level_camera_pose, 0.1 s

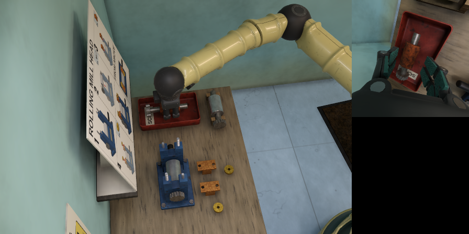R -63 1069 753, -5 94 33, 16 33 -93, 66. Camera 1143, -3 84 55, 100 4 0
R484767438495594533516533407066

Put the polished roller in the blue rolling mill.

R490762437489594531532533411066
